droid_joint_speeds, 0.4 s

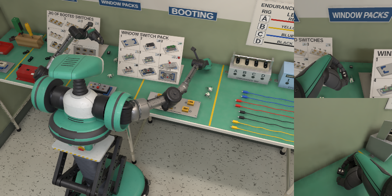R joints 80 41 -50 38 58 -40 53, 783 -471 14, 43 37 -82, 66 -75 0, 20, tips 15 23 124, 15 71 126, 6 44 75, -10 40 66, -21 39 59. L joints 70 42 -30 106 50 -84 71, 630 168 204, 21 -53 -82, -93 -37 0, 11, tips 15 -28 124, 15 -63 125, 7 -45 63, -10 -43 56, -22 -41 51. Torso joints 154. Base. Camera -676 -671 1338, 61 26 -75, 33 -94 -6

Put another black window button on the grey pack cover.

[0.02, 0.03, 0.01, 0.05, -0.01, -0.04, 0.02, 0.86, -0.001, 0.012, -0.001, 0.000, -0.010, 0.000, 0.000, 0.000, 0.000, 0.000, 0.000, 0.000, 0.000, 0.000, 0.000, 0.00, 0.01, 0.01, 0.01, 0.00, 0.00, 0.00, 1.00, 0.000, 0.000, 0.000, 0.000, 0.000, 0.000, 0.000, 0.000, 0.000, 0.000, 0.000, 0.000, 0.000, 0.000, 0.000, 0.000, 0.000, 0.000, 0.000]
